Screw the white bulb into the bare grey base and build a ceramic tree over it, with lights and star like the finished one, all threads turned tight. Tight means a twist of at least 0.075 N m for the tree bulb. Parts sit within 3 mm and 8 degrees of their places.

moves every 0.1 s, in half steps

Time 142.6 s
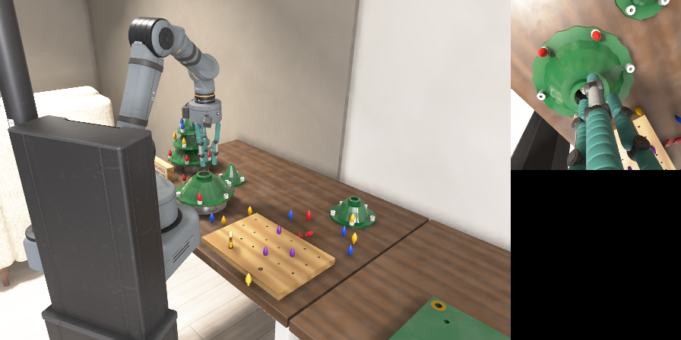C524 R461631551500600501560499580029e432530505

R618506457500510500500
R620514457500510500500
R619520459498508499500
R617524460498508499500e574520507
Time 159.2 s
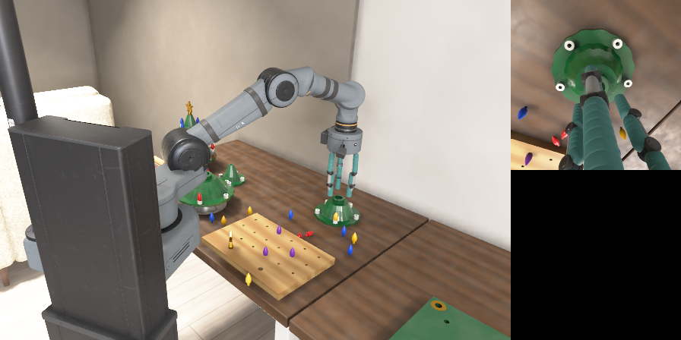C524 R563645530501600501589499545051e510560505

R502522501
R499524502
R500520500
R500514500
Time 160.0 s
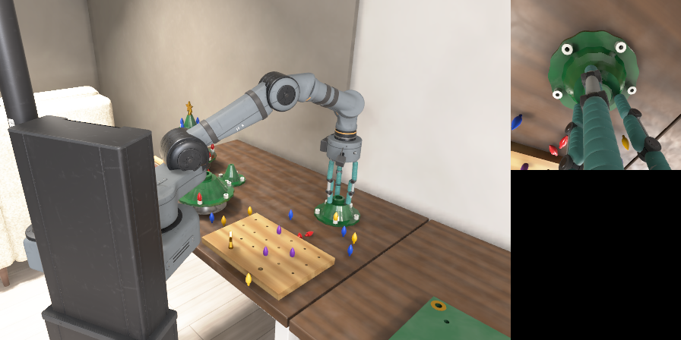C524 R563651530501600501590499545050e511562506

hold
hold
hold
hold
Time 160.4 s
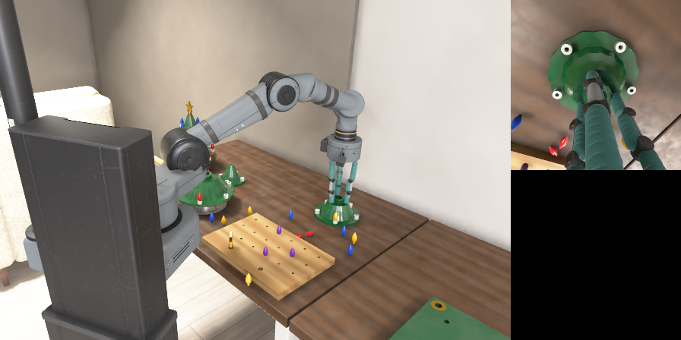C524 R563651530501600501590499545036e511562506

hold
hold
hold
R500488500
R497472501
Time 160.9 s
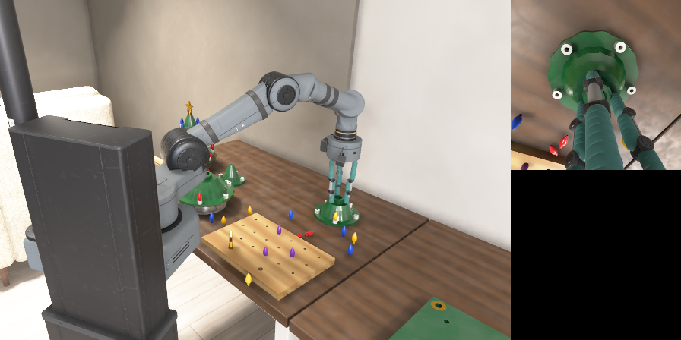C524 R563650530500600501590499544036e511562506

R488446503
R472426505
R447424507
R425432510e430448504
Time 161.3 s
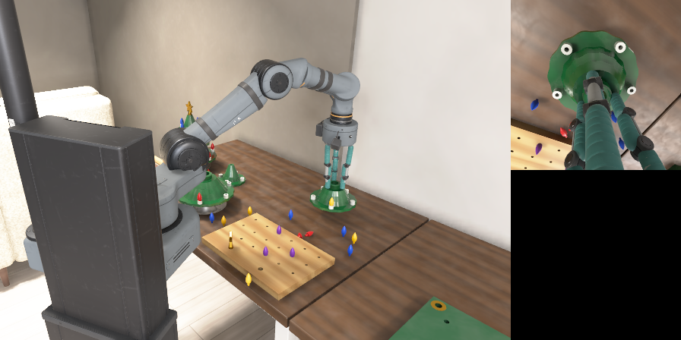C524 R557637531501600501589499545036e504553505

R410442514
R404450514
R402458513
R400464512
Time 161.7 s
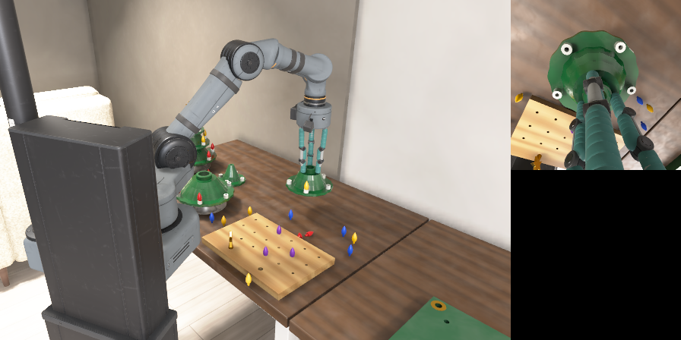C524 R537626534501600501589498545036e485542505

R398468513
R397470515
R396474517
R396476517
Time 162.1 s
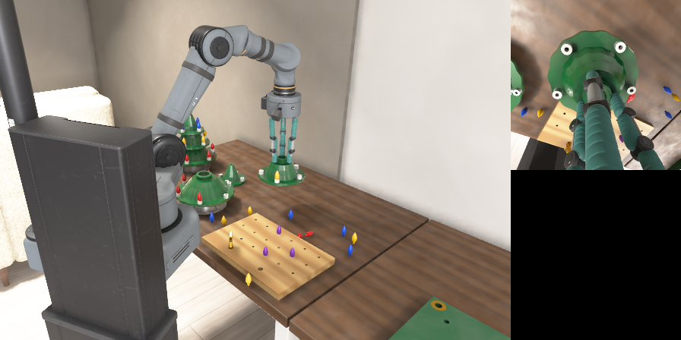C524 R515620537501600501590498545036e466534504

R395478514499498502500
R395482514
R394486516
R394488516
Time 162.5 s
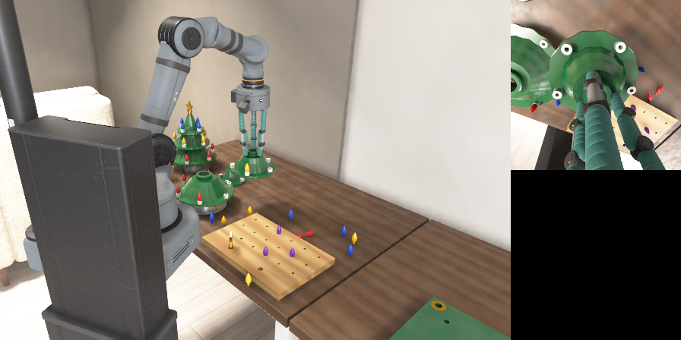C524 R492616541501600501589499545036e449529501

R394490516e428492490
R394494516
R397502515
R404508514
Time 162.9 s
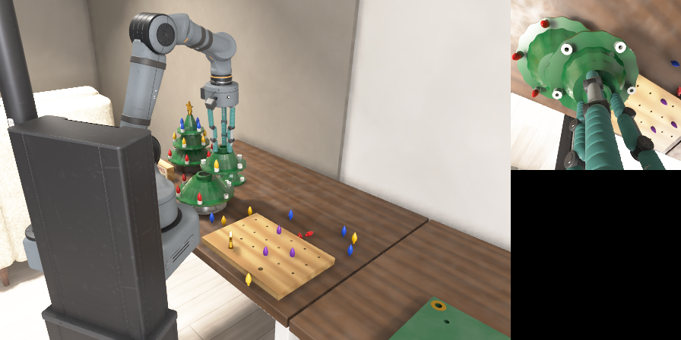C524 R468615544501600501589499545036e434527498

R421516510
R439522508
R465522504
R486518502
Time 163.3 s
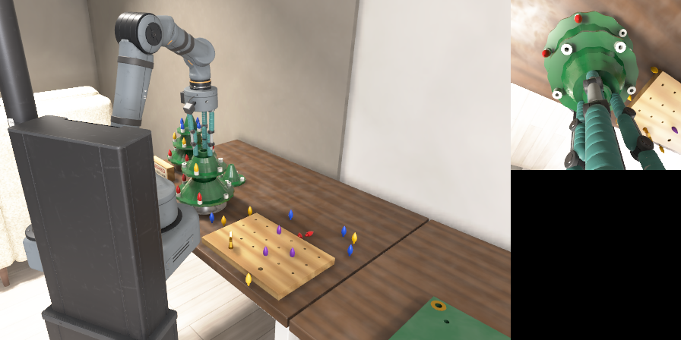C524 R455620546501600501589499545036e427527497

hold
R500500500
hold
hold
R500500500
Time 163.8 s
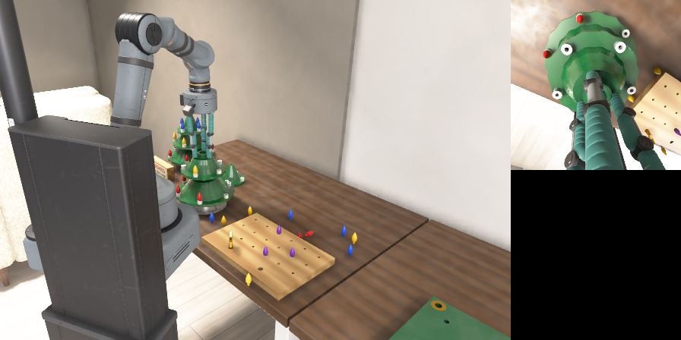C524 R454621546500600501589500545036e427527497

R500504500
R500506500
R500508500
R500508500
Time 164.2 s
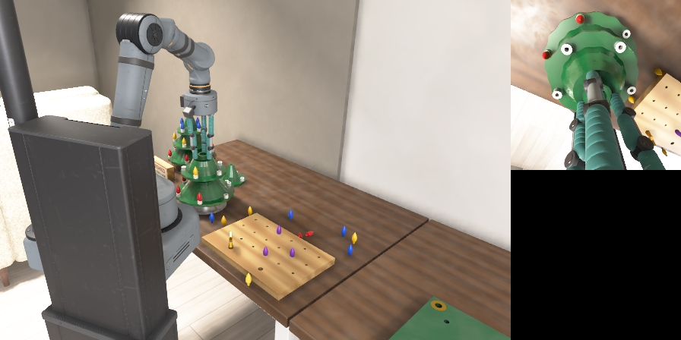C524 R455623546500600501589500545036e428527498

R501508498
R499508497
R500508500
R500508500
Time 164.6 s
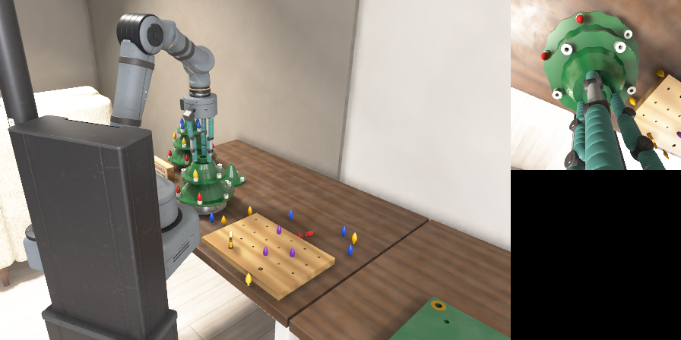C524 R454625546500600501589500545036e428527498

R500508500
R500508500
hold
hold
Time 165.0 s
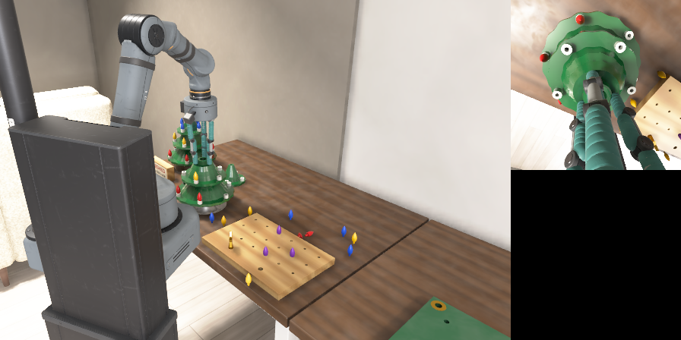C524 R454627546500600501589500545036e428528499

hold
R500500500500500500515
hold
hold
hold
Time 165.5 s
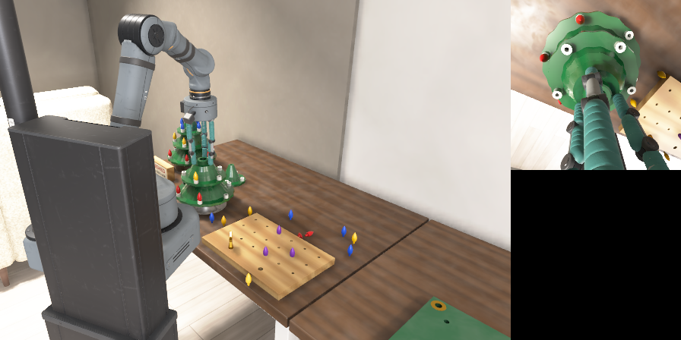C524 R454627546500600501589500545050e428528499

hold
hold
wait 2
R501490498
R503478497
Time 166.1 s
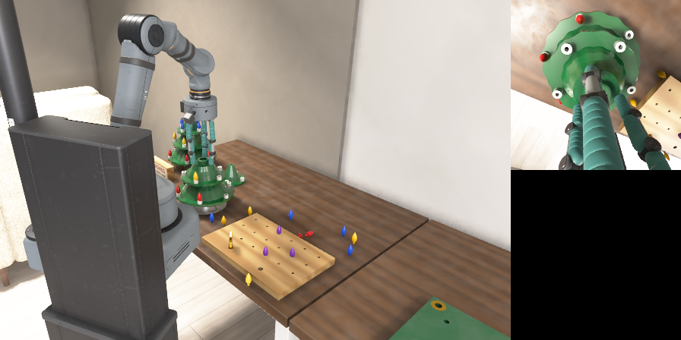C524 R454626546500600501589500545051e428528499

R514468493500494500500
R525468487500488500478
R544488480500482500500
R561514472498478499500
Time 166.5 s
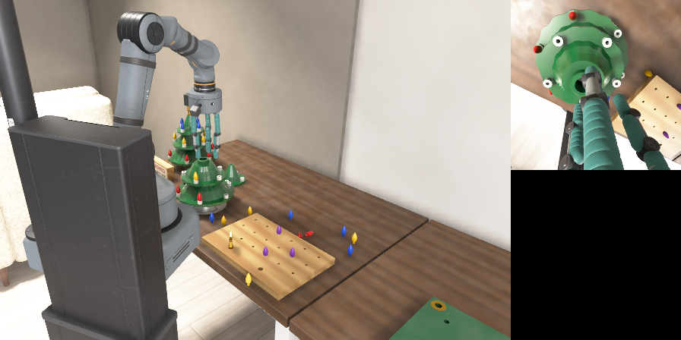C524 R460620543500600501585499553045e430526496

R573544465497472501500
R581564462500468500500
R581576462500468500500
R575580464500470500500
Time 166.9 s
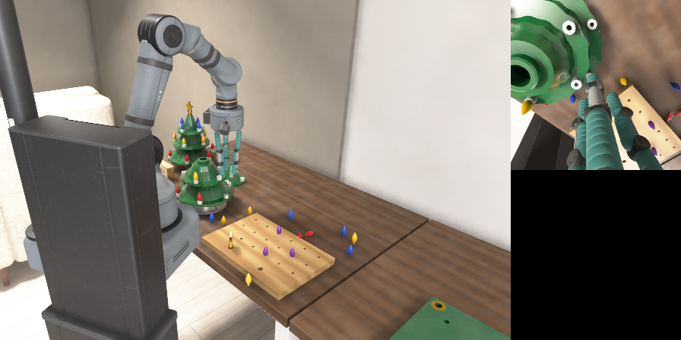C524 R477633535500600501571500570029e442528500

R565578468501474498500e562526519
R554568474501480498500e554528516
R539556480501484498500e544526513
R531546485499488497500e536520512
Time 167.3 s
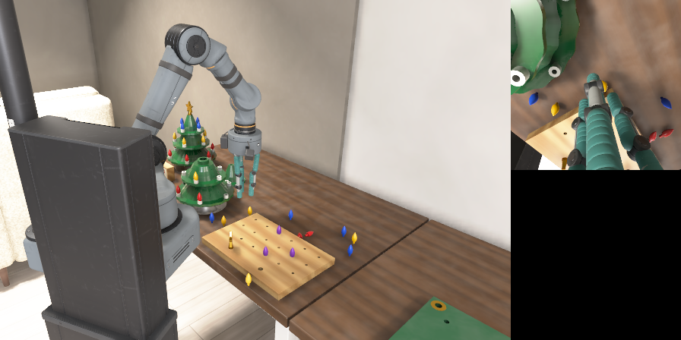C524 R489647530499600501560500580029e455534504

R519532491499494497500
R508520497501498498500
R503508499
hold
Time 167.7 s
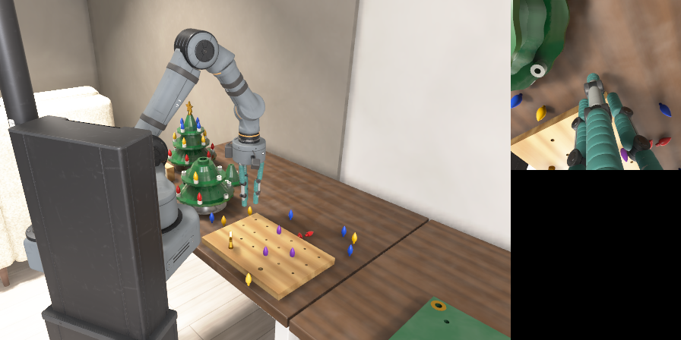C524 R492654528500600501556499583029e459536505

hold
R500512500
R500522500
R500530500
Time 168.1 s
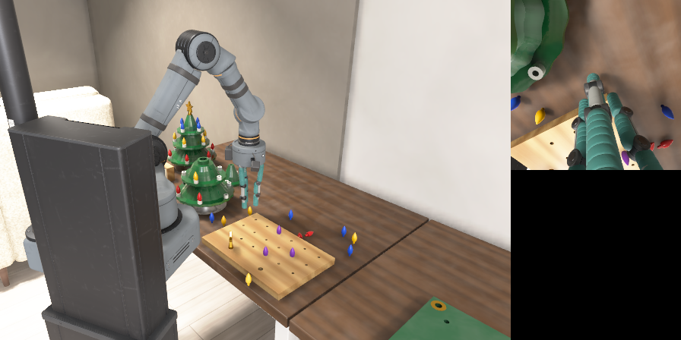C524 R492656528501600501556499583029e460538506

R500532500
R500526500
R500518500
R500508500
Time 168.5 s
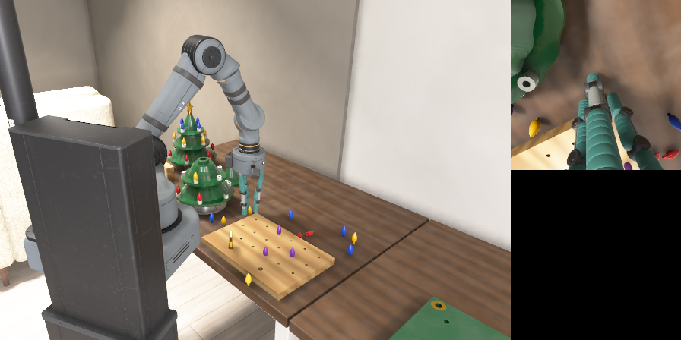C524 R493662528501600500556499583029e463540508

hold
hold
R500500500500498500484
hold
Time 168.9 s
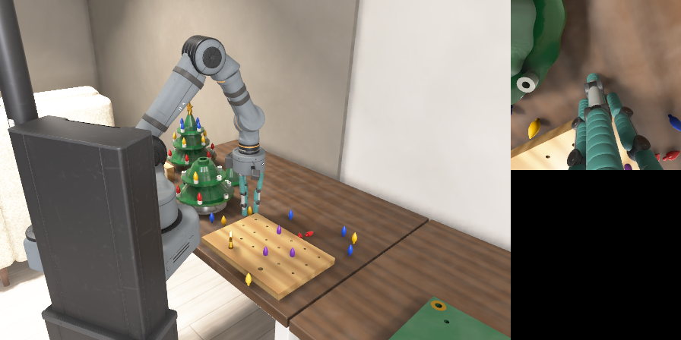C524 R492662528501600501555499583028e463541508

hold
hold
hold
hold
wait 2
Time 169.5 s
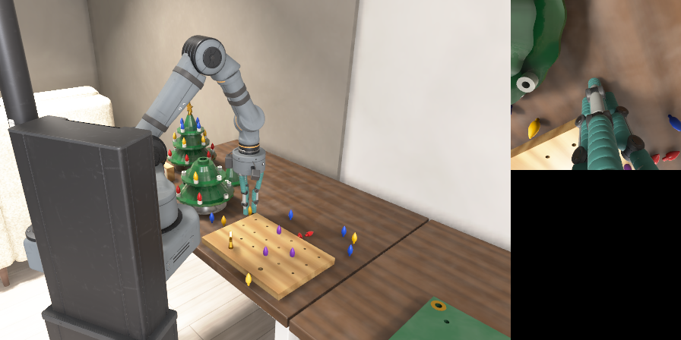C524 R492662528501600501555499583017e463541508

R500488500
R497472501
R494448504500502500500
R490428508500504500500
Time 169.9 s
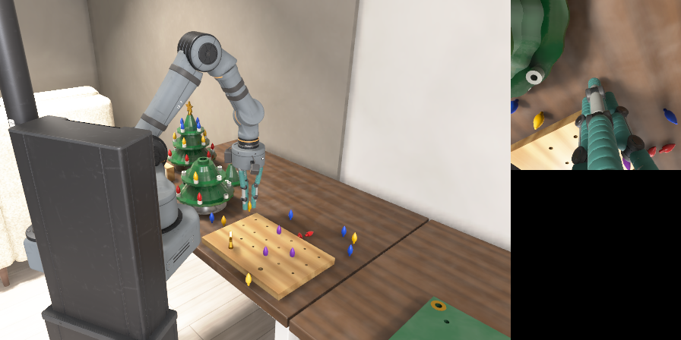C524 R492656529501600501556499583017e460537506

R476410520499510502500
R462398531499514502500
R445400543499518502500
R432408553499522502500
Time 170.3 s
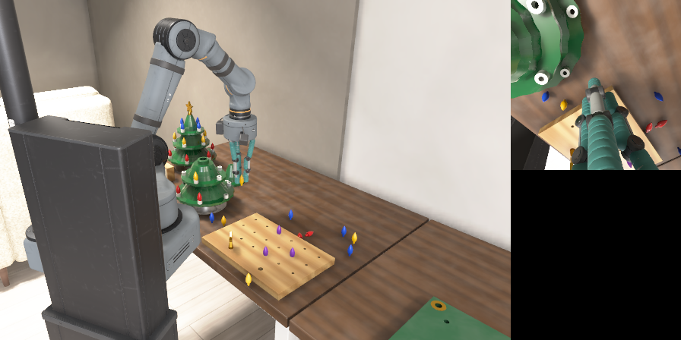C524 R486637534501600501562498578017e446529500

R424422562499526502500
R416438570499530502500
R409456575499532502500
R407474576499532502500
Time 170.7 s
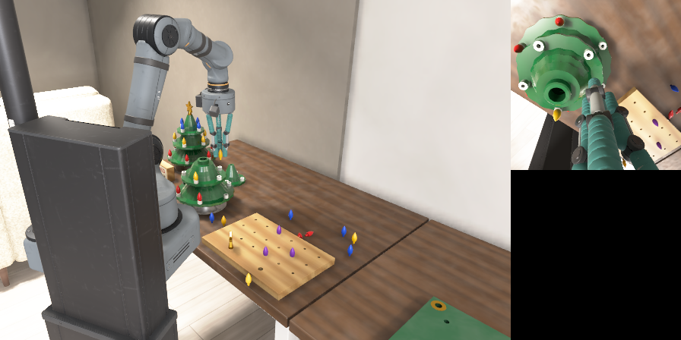C524 R466620549500600500579500562017e436528502

R414502569502530501500
R427526559502526501500
R451540541502516501500e477522531
R472546523502508501500
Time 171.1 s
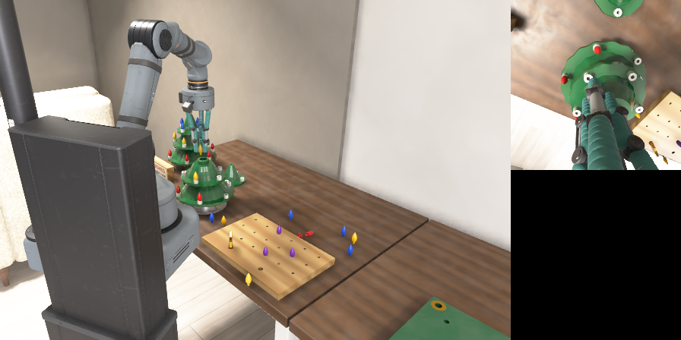C524 R450624562500600499589500546017e430532510

R487540509502504501500
R497526503502502501500
R500512500
hold
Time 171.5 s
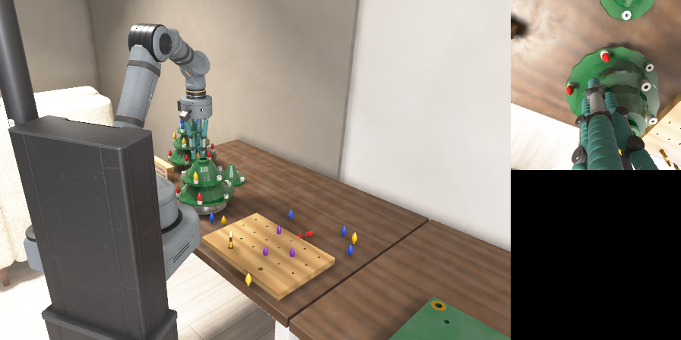C524 R448630563499600500590500544017e429534512

hold
hold
R502504501
R502508501
R500510500
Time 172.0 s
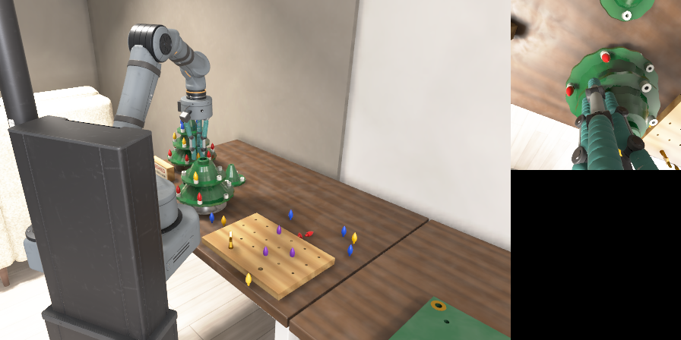C524 R448631563500600500590500545017e429534512

R500510500
R500510500
R500510500
R500512500
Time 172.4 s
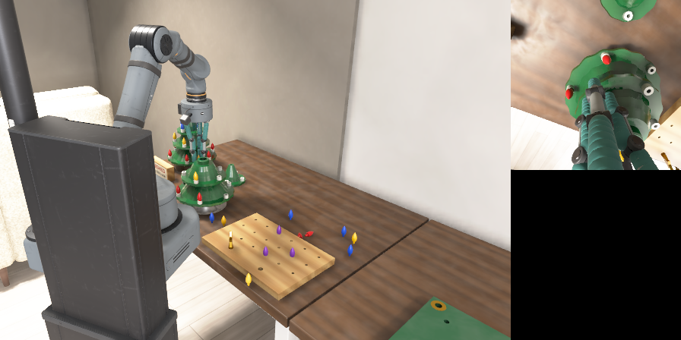C524 R449633563500600500590500544017e430535513

R500510500
R500506500
hold
hold
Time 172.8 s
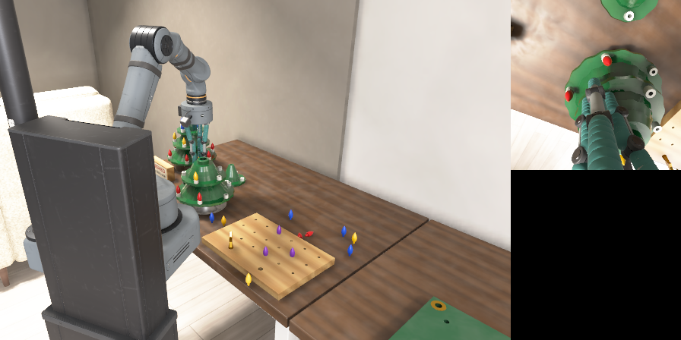C524 R449635563500600500590500545017e430535514

R500500500500500500512
hold
hold
hold
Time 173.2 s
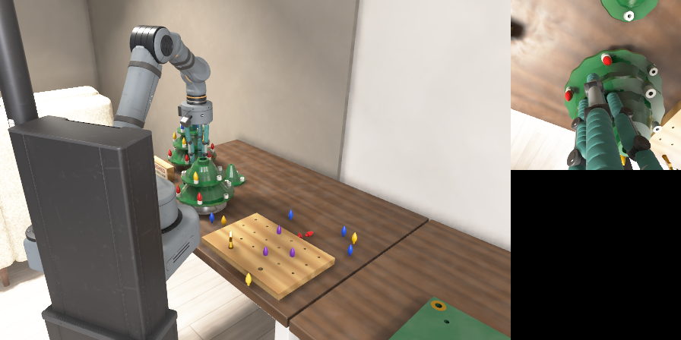C524 R449635563500600500590500545029e430535513

hold
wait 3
R500488500
R501472498500502500500
R505450489500508500500
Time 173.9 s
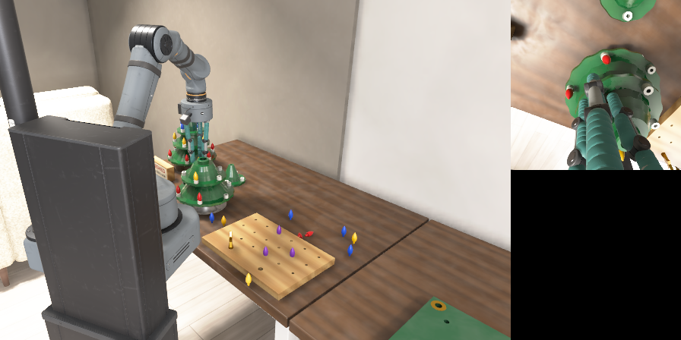C524 R449633563500600500590500544029e429534512

R511434476500516500500
R521434457500530500500
R532446438500544500500
R538470425499554502500
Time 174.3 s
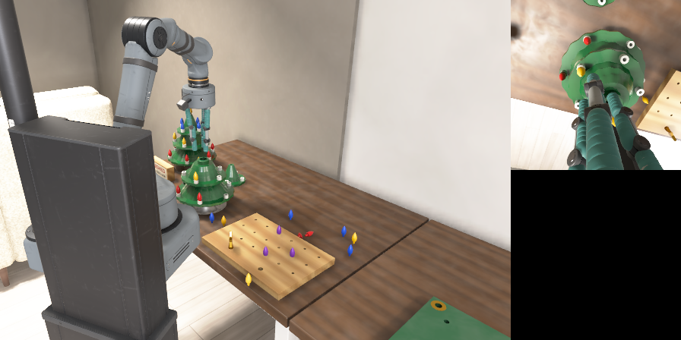C524 R453618554500600502597500524029e429529502

R541492418497560501500
R544512417497562501500
R544528417498562499500
R542542416498560499500
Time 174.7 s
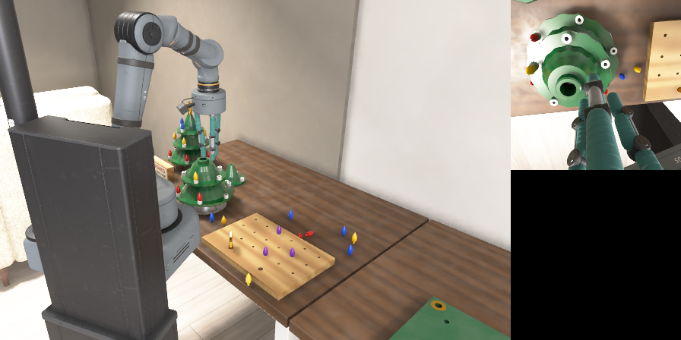C524 R463620537500600502598501478029e428526492

R542552416498560499500
R541564418497560501500
R540576421497556501500
R533582436498546499500
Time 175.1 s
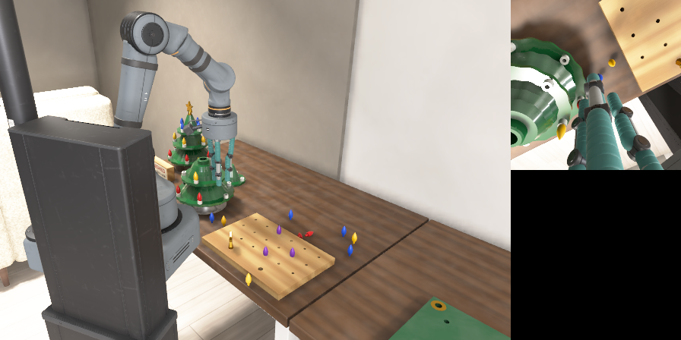C524 R472634519499600502578502438029e434526490

R523582453499534497500
R515574472497520497500
R507560485498510499500
R502542496
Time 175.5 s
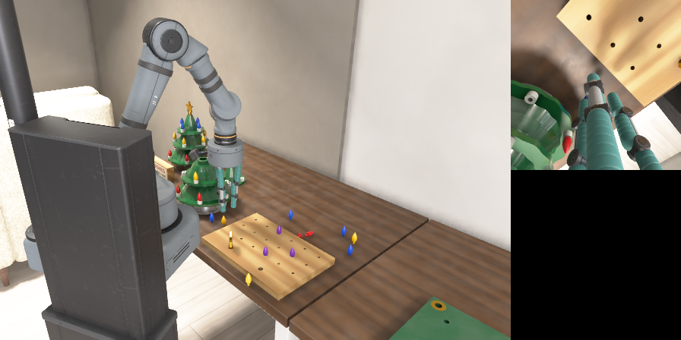C524 R476649512500600501566501425029e444530493

R501526498
hold
R500502500
hold
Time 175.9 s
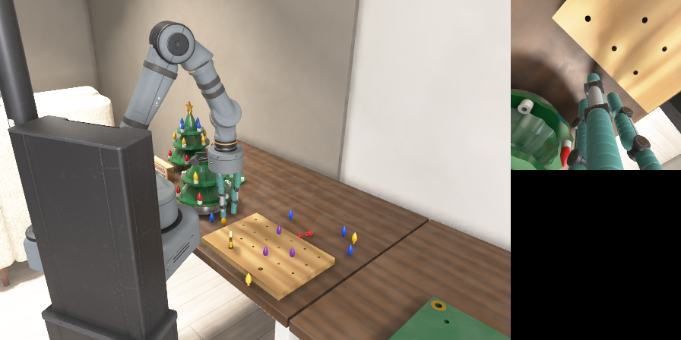C524 R476654511500600501566501425029e447531494

hold
R499510502
R499522502
R500530500
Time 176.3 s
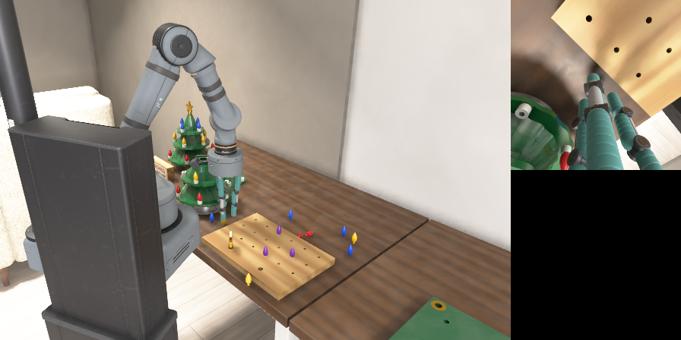C524 R476657511500600501566501425029e448533495

R500532500
R500526500
R500518500
hold
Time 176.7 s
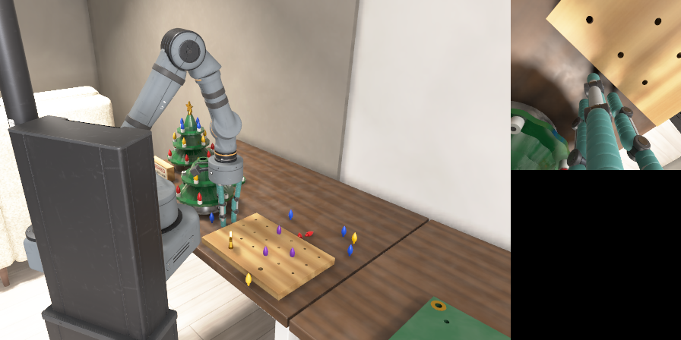C524 R476662511500600501566501425029e452536498

R500502500
hold
R500500500501500498484
hold
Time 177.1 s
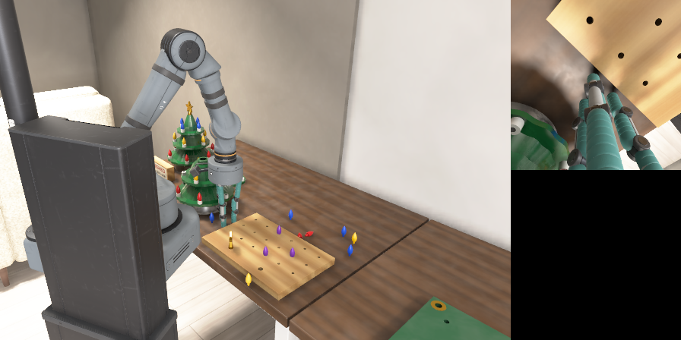C524 R476662511501600501566500425026e452536497

hold
hold
hold
hold
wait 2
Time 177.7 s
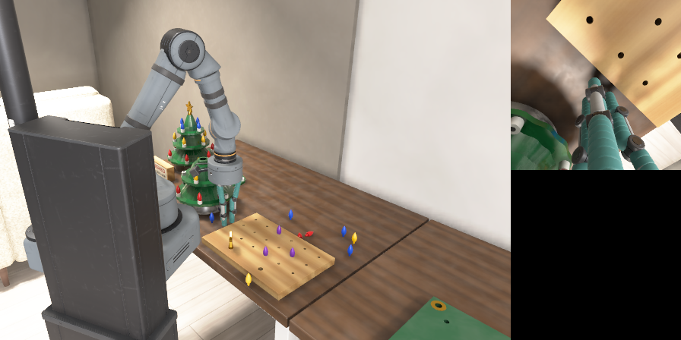C524 R476662511501600501566500425017e452536497

R500488500
R500474500
R499450502
R499428508499498502500e445474475
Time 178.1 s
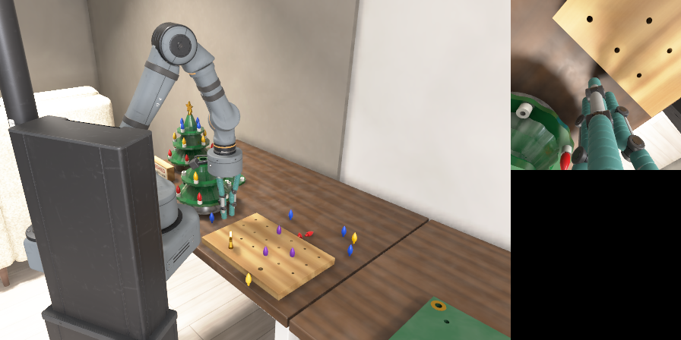C524 R476654512501600501566500425017e448532495

R496408523497496501500
R494396543497494501500
R491402568499488502500
R489418589501486503500
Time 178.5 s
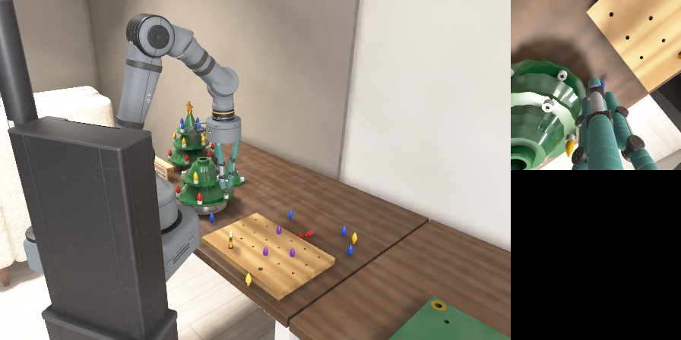C524 R474635521501600501570500429017e435527491

R486438605501484503500
R482458614502482501500
R483482611502482501500
R486500599502484501500
